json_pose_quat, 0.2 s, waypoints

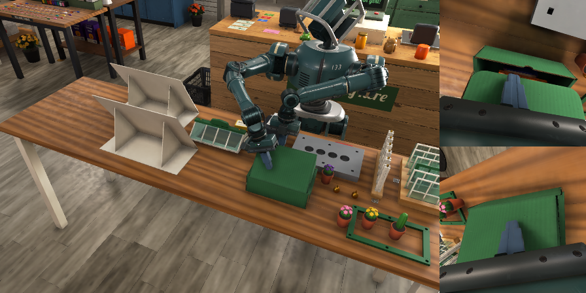R 616 -90 132, 10 42 -90, -5 -91 -42, 0. L 498 -72 138, 17 -1 -99, 5 100 0, 0. Base. Camera 1557 82 960, -73 -29 -62, -37 93 0
{"right": {"position": [0.616, -0.090, 0.132], "rotation": [0.215, -0.975, 0.035, -0.041], "gripper": 0.000}, "left": {"position": [0.498, -0.072, 0.138], "rotation": [0.085, 0.024, 0.996, -0.002], "gripper": 0.000}, "base": [0.000, 0.000, 0.000]}

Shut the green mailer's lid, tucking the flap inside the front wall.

{"right": {"position": [0.612, -0.090, 0.125], "rotation": [0.214, -0.975, 0.035, -0.038]}, "left": {"position": [0.499, -0.073, 0.123], "rotation": [0.087, 0.024, 0.996, -0.002]}}
